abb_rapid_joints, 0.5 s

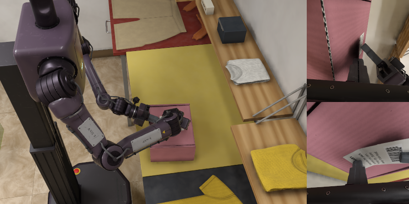R joints 23 22 -40 77 -47 -33 32, 528 -33 135, 30 45 -84, -83 56 1, 0. L joints 3 22 -73 83 45 -5 -59, 437 -13 139, 89 -35 -28, 29 -3 96, 0. Torso joints 945. Base. Camera 272 -982 1397, 9 65 -75, 99 -14 -1
T_ROB_R: MoveAbsJ [23.3,21.8,-39.9,77.5,-47.0,-33.1,31.5], vmax, fine, tool0;
T_ROB_R: g_MoveTo 0.0;
T_ROB_L: MoveAbsJ [3.0,21.6,-72.7,82.7,45.1,-5.0,-58.9], vmax, fine, tool0;
T_ROB_L: g_MoveTo 0.3;
Set_torso [944.7];
Set_base [0.0,0.0,0.0];

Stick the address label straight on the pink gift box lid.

T_ROB_R: MoveAbsJ [23.3,21.7,-40.1,77.2,-46.7,-33.2,31.4], vmax, fine, tool0;
T_ROB_R: g_MoveTo 0.1;
T_ROB_L: MoveAbsJ [1.5,23.1,-73.3,84.9,46.4,-4.7,-59.7], vmax, fine, tool0;
T_ROB_L: g_MoveTo 15.3;
Set_base [0.0,-0.1,0.0];
